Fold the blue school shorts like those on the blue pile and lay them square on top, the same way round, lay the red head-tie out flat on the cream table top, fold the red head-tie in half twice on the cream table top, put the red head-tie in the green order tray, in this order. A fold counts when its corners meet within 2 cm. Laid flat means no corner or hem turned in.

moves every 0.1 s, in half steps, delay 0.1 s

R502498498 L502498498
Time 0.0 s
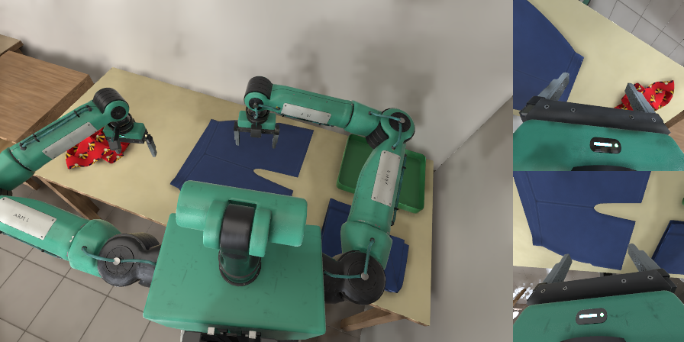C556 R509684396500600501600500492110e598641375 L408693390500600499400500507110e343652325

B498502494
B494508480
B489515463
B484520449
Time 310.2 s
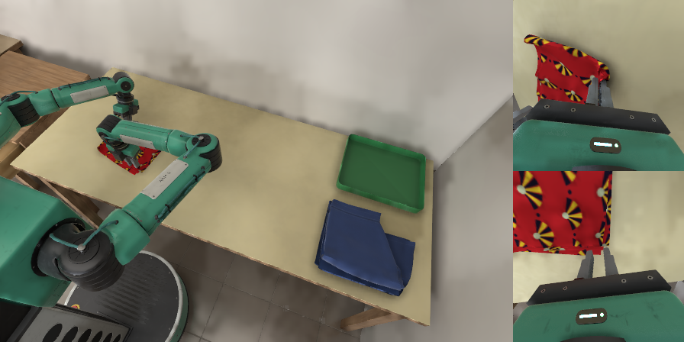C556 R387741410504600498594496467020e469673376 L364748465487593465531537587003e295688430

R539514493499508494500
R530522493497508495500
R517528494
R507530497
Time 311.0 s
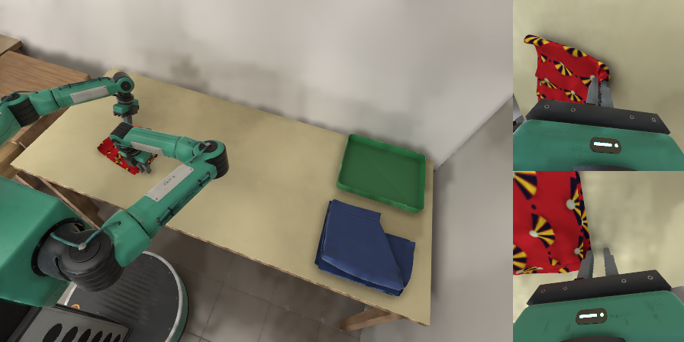C556 R396750409508600496592491462020e473676373 L364748465487593465531537587003e295688430

hold
hold
hold
hold
R501500497
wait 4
R498502496
R495500494
R491500491
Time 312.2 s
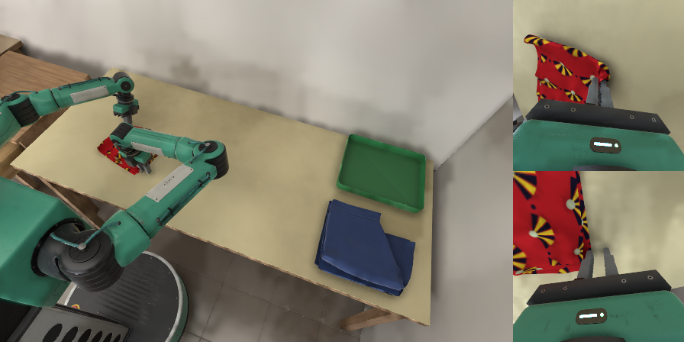C556 R396750409508600496592491462020e473676372 L364748465487593465531537587003e295688430

R489502490
R489502490
R489502490
R487502491
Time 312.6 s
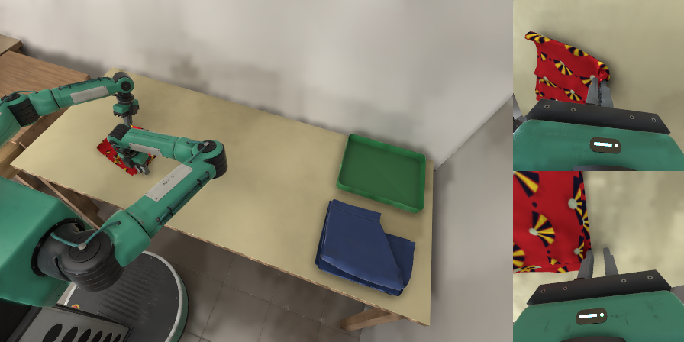C556 R394750408508600496592491462020e472676373 L364748465487593465531537587003e295688430

R490502492
hold
R498502496
hold
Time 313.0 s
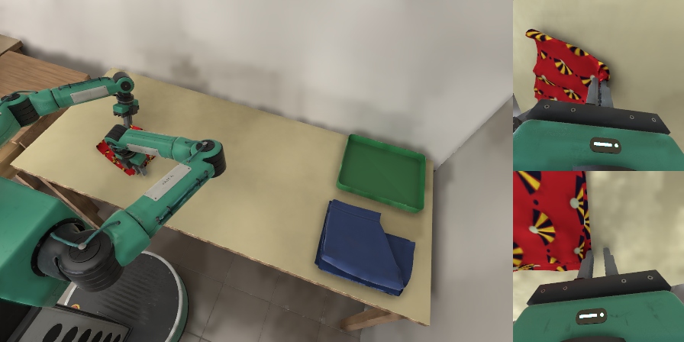C556 R392750407508600496592491462020e471677374 L364748465487593465531537587003e295688430

hold
R499490498501502502514
R498480496502504504500
R498472496502506504500
R496468495503508505500
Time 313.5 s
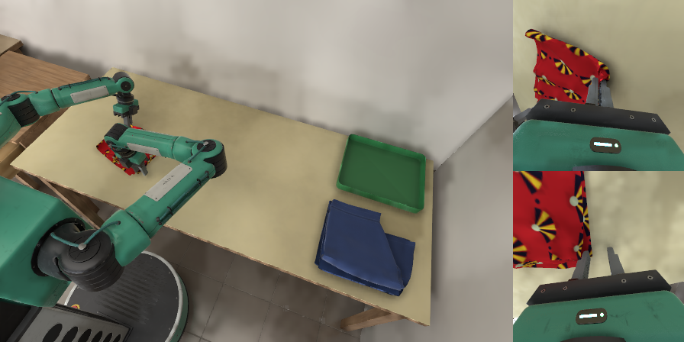C556 R392747407507600497591493460034e472676373 L364748465487593465531538587003e295688430

R488472497503516505500
R479480498502524504500
R470486501503528503500
R462488500503530503500
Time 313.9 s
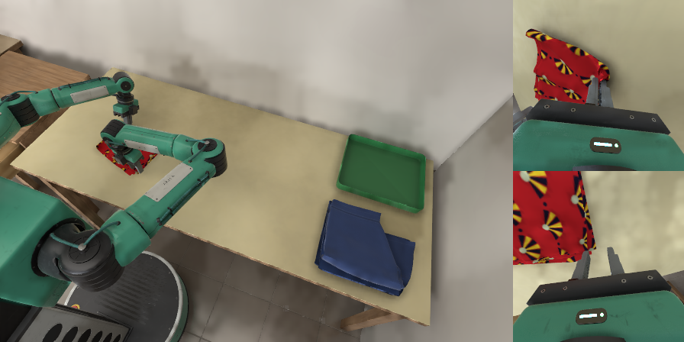C556 R389742407503600498585496447034e472675373 L364748465487593465531537587003e295688430

R460492499502530504500
R463494501502528504500
R466496502503528503500
R470500501503530501500
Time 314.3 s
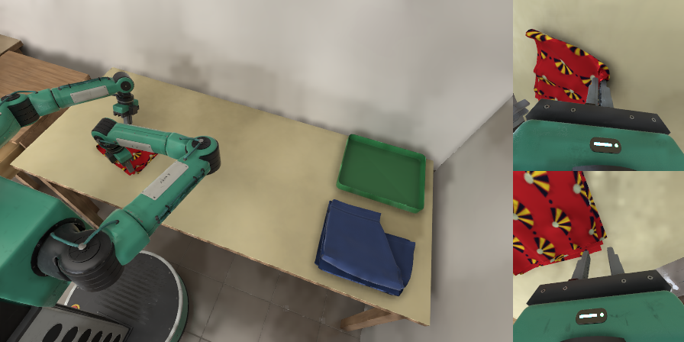C556 R381741407501600499573499432034e467676376 L364748465487593465531537587003e295688430

R474504501501526502500
R478504501500522500500
R485502500500516500500
R488502499500512500500
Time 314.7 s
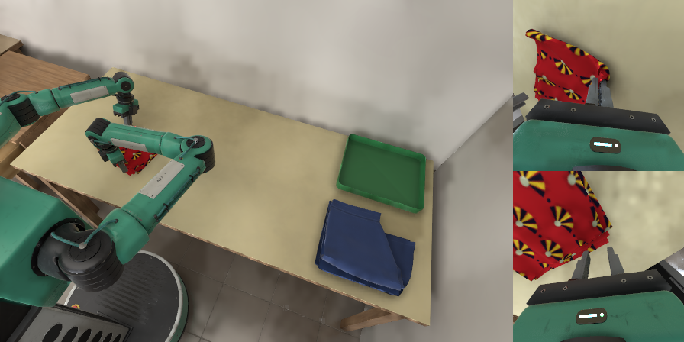C556 R375742408500600500557500418034e462678379 L364748465487593465531537587003e295688430

hold
hold
hold
R502504499503502501500
R501510502503504503500
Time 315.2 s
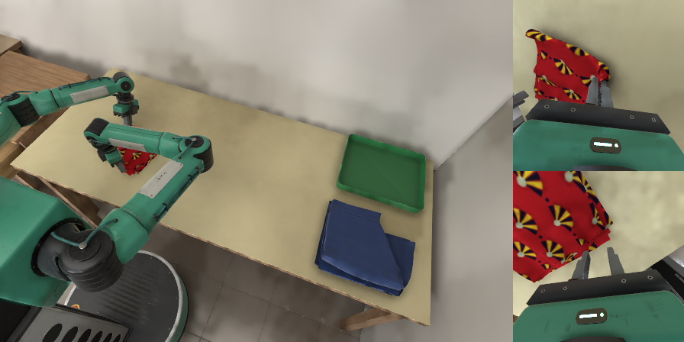C556 R374742408500600500554500416034e461679379 L364748465487593465531537587003e295688430

R503518503505504502500
R503524503505504502500
R502524499503504503500
R502518499
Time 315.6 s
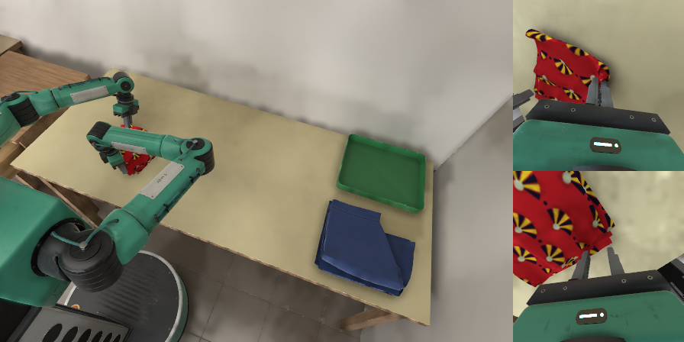C556 R374745409499600502552503414034e462681378 L364748465487593465531537587003e295688430

R501514497
R501510497
hold
hold
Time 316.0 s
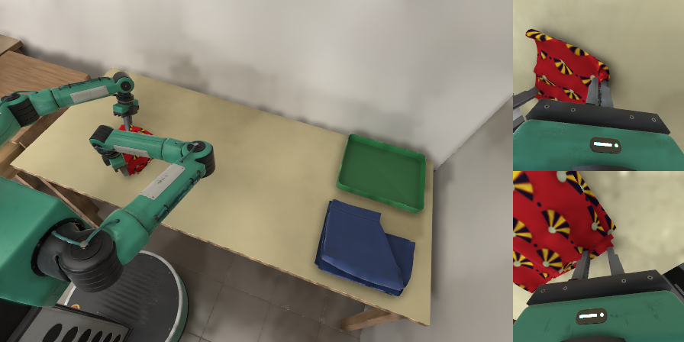C556 R374750409498600503550504414034e462683378 L364748465487593465531537587003e295688430

hold
R499500498
R499502498
R499504498
R501506497
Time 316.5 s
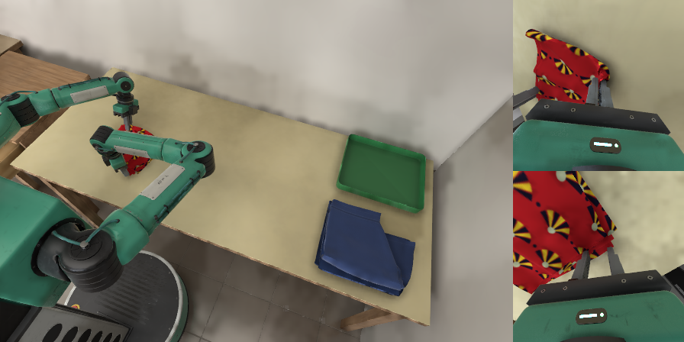C556 R374750409498600503550504414034e462683378 L364748465487593465531537587003e295688430

hold
hold
hold
R501504497
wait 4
R501504497500500500500
hold
hold
hold
R499504498500498500512
R496504502500492500500
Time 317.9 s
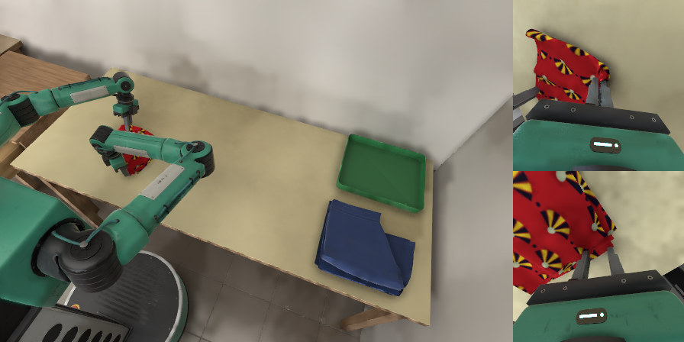C556 R374750409498600503550504414034e462683378 L364748465487593465531537587003e295688430

R495504503501488502500
R495504503501488502500
R496504502501488502500
R496504500503488501500
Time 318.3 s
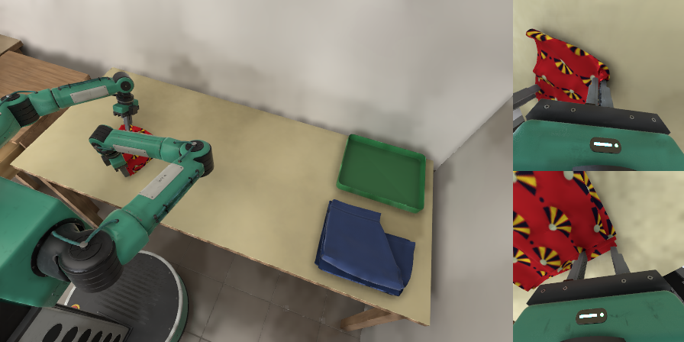C556 R373750410498600503556503417046e461683378 L364748465487593465531537587003e295688430

R497504497503486501500
R497504497500486500500
R497504497500488500500
R497504497501488502500
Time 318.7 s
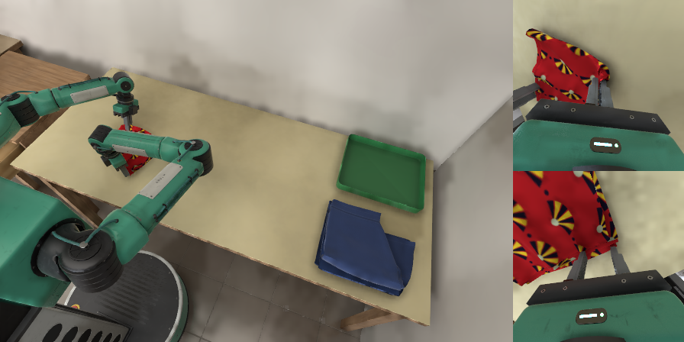C556 R373750410498600503563503422046e460682379 L364748465487593465531537587003e295688430

R498504496501486502500
R498504496501486502500
R498504496501490502500
hold
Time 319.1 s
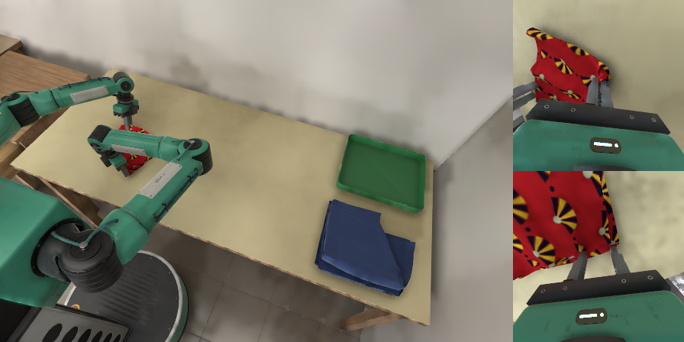C556 R372750409498600502571503430046e460682379 L364748465487593465531537587003e295688430

R499504498
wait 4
R499504498501498502496
R498504496501492502500
R500504496501490502500
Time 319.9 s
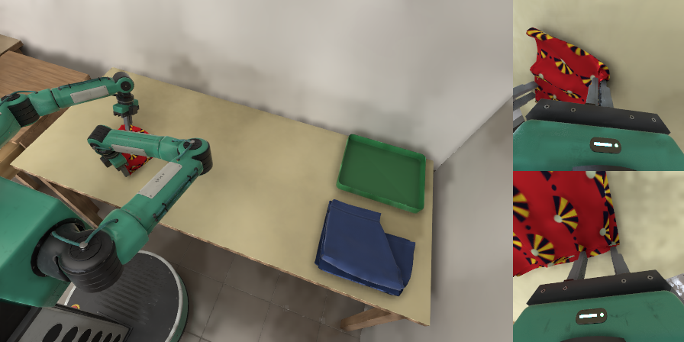C556 R372750409498600502572503431042e460682379 L364748465487593465531537587003e295688430

R500504496501488502500
R500504496501488502500
R500504496500488500500
R498504496500488500500
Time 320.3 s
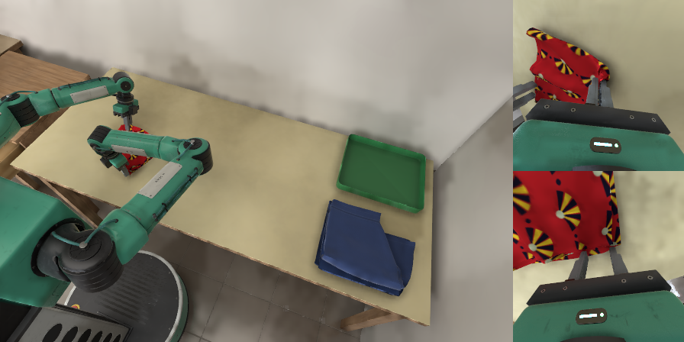C556 R372750408497600502578504437042e460681379 L364748465487593465531537587003e295688430

R498504496501490502500
R498504496501490502500
R500504496501488502500
R498504496501490502500
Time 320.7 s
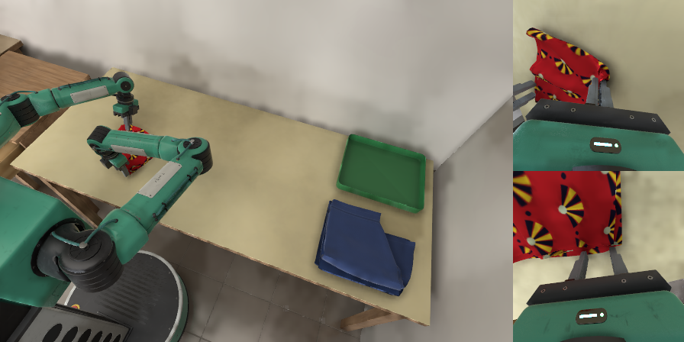C556 R372750408497600502582503443042e460681379 L364748465487593465531537587003e295688430

hold
hold
hold
R501492497
R501486497
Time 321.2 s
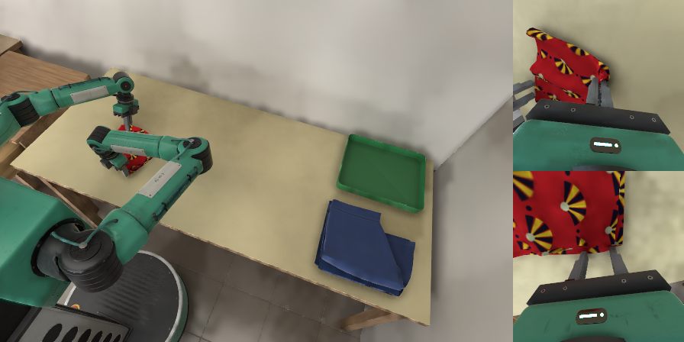C556 R371750408497600502585503447042e460681379 L364748465487593465531537587003e295688430

R499480498500500500500
R500476500
R502480510499502498500
R504486522499504498500
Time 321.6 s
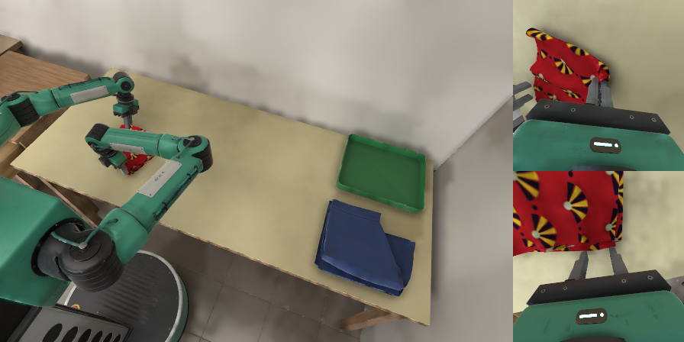C556 R371747408497600502585503447042e460679380 L364748465487593465531537587003e295688430

R505490531499504498500
R506494532498502496500
R505496526
R504498518499502498500
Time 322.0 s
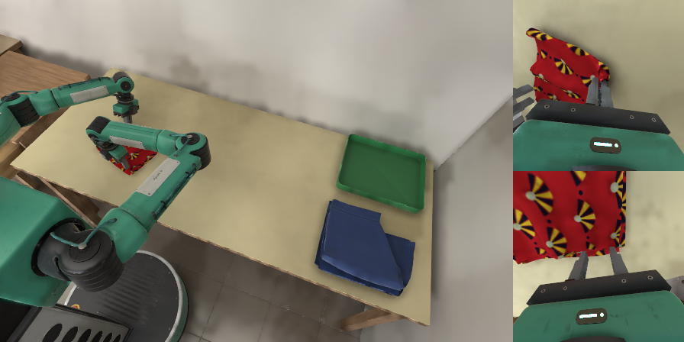C556 R373745414499600501584501445042e458677381 L364748465487593465531537587003e295688430

hold
hold
R502498499
hold
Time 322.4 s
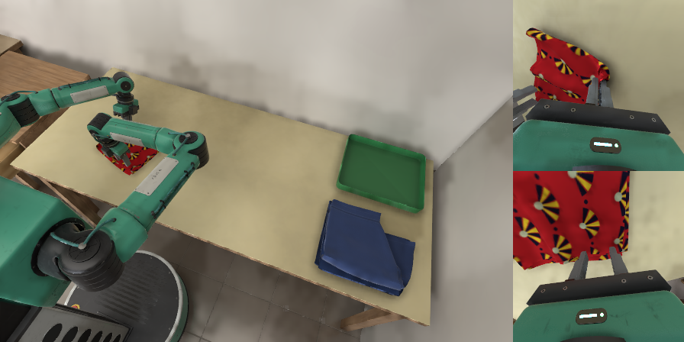C556 R373745417500600500583500444042e457677381 L364748465487593465531537587003e295688430

hold
hold
R499502498500498500488
R499508498
R499512498500498500500
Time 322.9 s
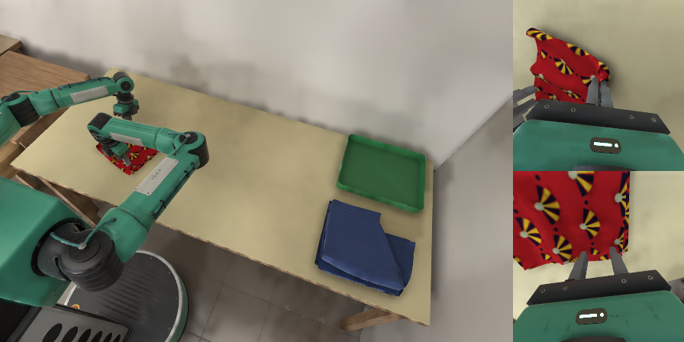C556 R373745417500600500583500445033e457677381 L364748465487593465531537587003e295688430

R499514498501496502500
R499512498
R500510500500498500500
R500508500500498500500
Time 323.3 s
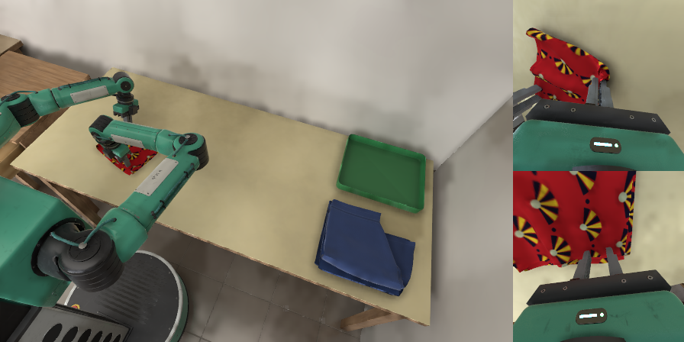C556 R373748417500600500585500447030e457679381 L364748465487593465531537587003e295688430

R499506498
hold
hold
hold
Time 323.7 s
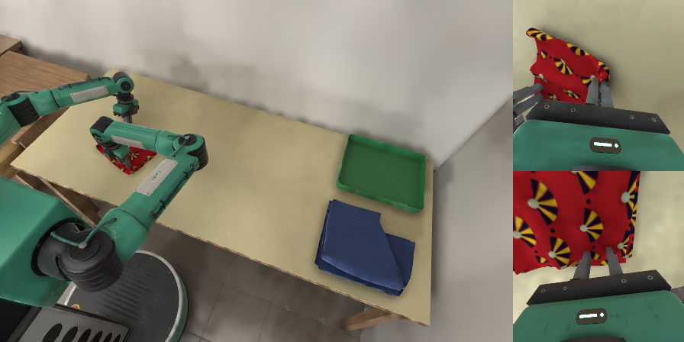C556 R372749417500600500585500448030e456679381 L364748465487593465531537587003e295688430

R499498498500500500497
R497498499
R496498500500500500497
hold
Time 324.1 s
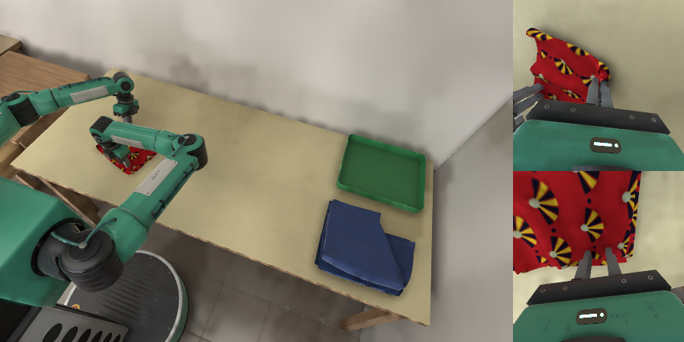C556 R372749418500600500585500447024e456679381 L364748465487593465531537587003e295688430

R499498498500500500497
hold
R501498497500500500497
hold
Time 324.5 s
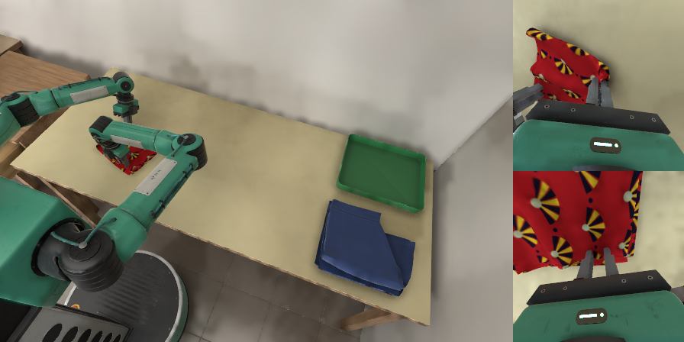C556 R372749418500600500585500447018e455679382 L364748465487593465531537587003e295688430

R501498497500500500497
hold
R502498499500500500497
hold
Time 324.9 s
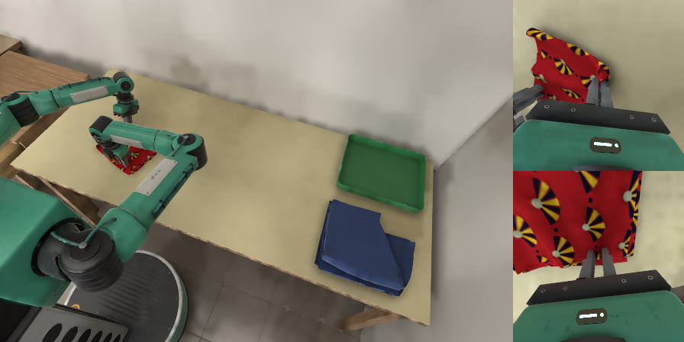C556 R372749418500600499585500447015e455679382 L364748465487593465531537587003e295688430

R499498498502500499497
hold
R501498497501500502497
R501498497501500502505
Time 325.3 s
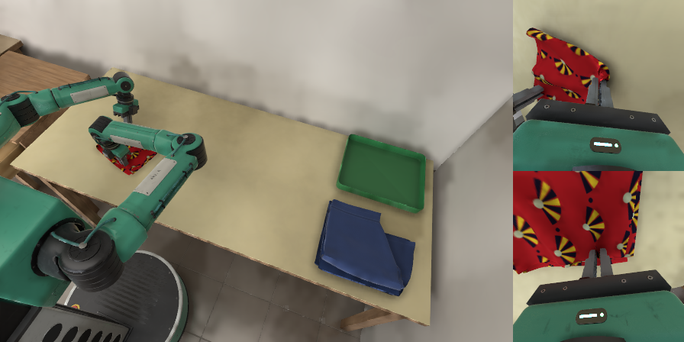C556 R372749418500600500585500447002e455679382 L364748465487593465531537587003e295688430

R500500496500500500510
R501500493
R501498493
R501498493
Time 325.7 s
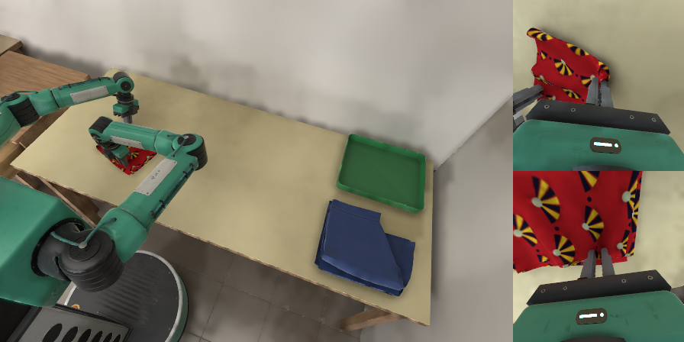C556 R372750417500600500585500447012e456679381 L364748465487593465531537587003e295688430

R502498490
R502498490
R500498491
R501498493
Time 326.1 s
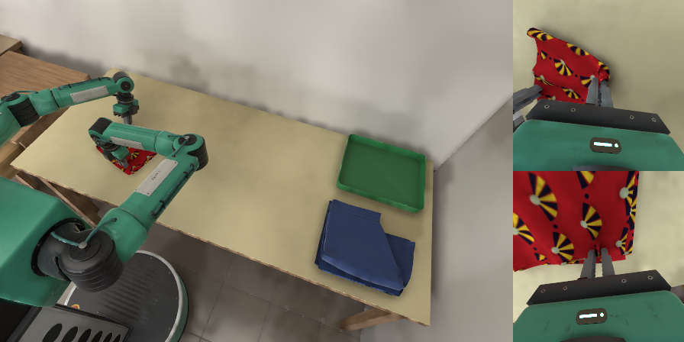C556 R372749416500600500585500447012e456679381 L364748465487593465531537587003e295688430

R501498493
hold
hold
R502500499500500500488
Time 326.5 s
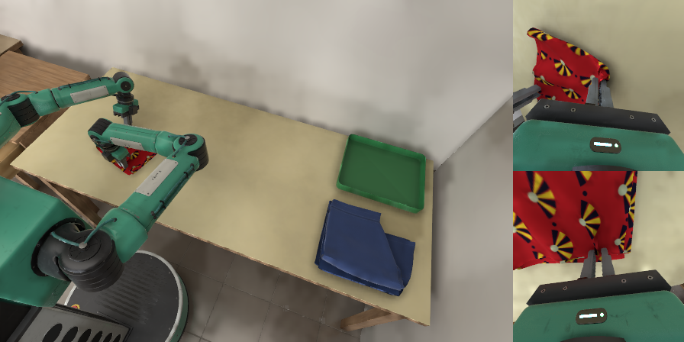C556 R372749415500600500585500447012e456679381 L364748465487593465531537587003e295688430

hold
R504498500
R504498500
R504498500
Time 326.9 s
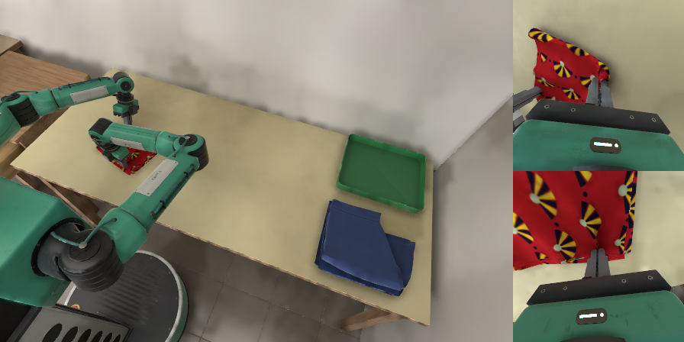C556 R372749415500600500585500447001e457679381 L364748465487593465531537587003e295688430

hold
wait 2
R500498496
R499498494
R501498493
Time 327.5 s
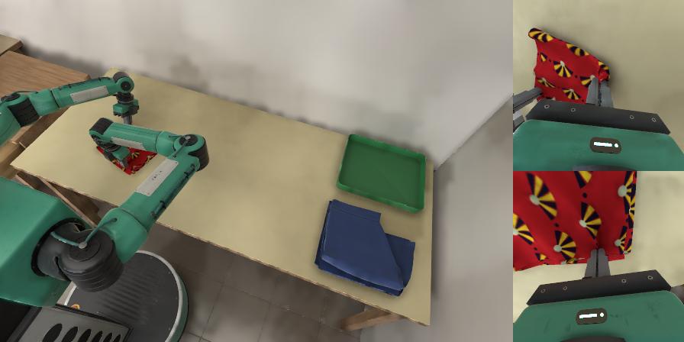C556 R373749416500600500585500447001e457679381 L364748465487593465531537587003e295688430

R500496491
R498496492
R498496492
R500498491
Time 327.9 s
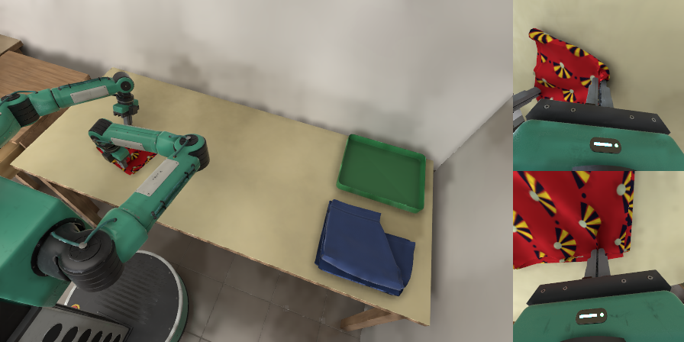C556 R372749414500600500585500447001e457679381 L364748465487593465531537587003e295688430

R501498493
R500498496
hold
hold
R501498497500500500517 L501498497500500500519
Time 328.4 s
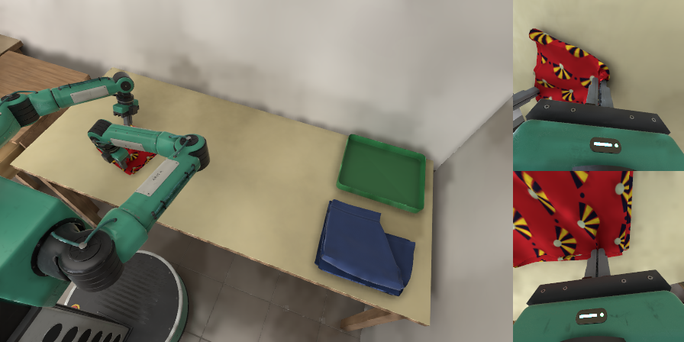C556 R372749413500600500585500447001e457679381 L364748465487593465531537587003e295688430

hold
hold
hold
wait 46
R501492497 L500488500
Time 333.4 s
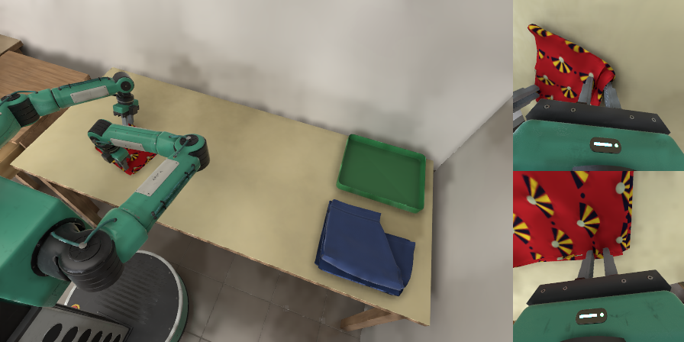C556 R372749413500600500585500447018e457679381 L364748465487593465531538587022e295688430

R501480497 L503472505
R499468498500502500500 L503460507502500499500
R499462498501508502500 L504454505504502498500
R501464497501516502500 L499460498505504496500
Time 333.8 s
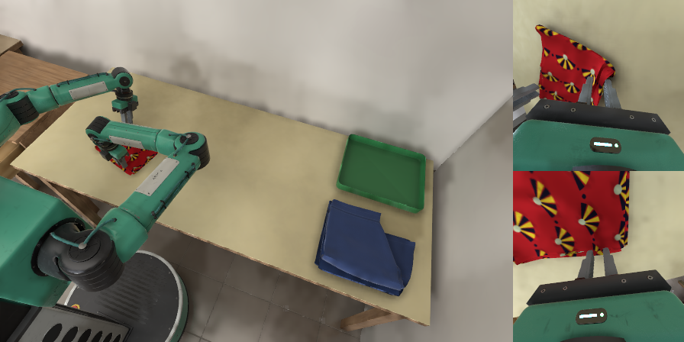C556 R372744413499600500584500446018e458677381 L365742466488593465531537588022e296685430

R505472496501526502500 L494468492508506494500
R504476494501532502500 L487474486509506491500
R506478493501536502500 L482476480509506491500
R506482493501536502500 L480480476509506491500
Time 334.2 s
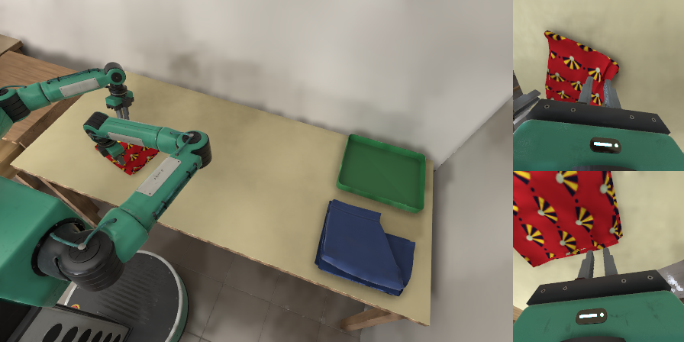C556 R373738413498600501572502430018e460675380 L363736465491595471537530588022e289683430

R508484494501536502500 L479484472509506491500
R508488494501536502500 L478486471509506491500
R507490492502534504500 L478490471509506491500
R507494492502534504500 L480492470507508492500e456494490
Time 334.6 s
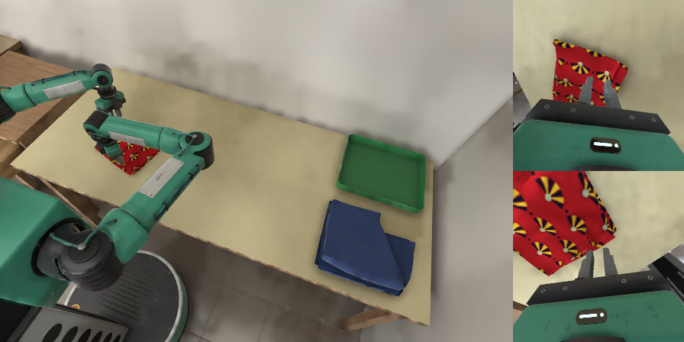C556 R374736412497600502550503413018e462674379 L358733459496598479543520588022e278683429

R507496492501536502500 L482494471507508492500
R506496493499536503500 L486496474506506493500
R505498496499534503500 L486498474505506496500
R506498495499534503500 L486498475503506497500
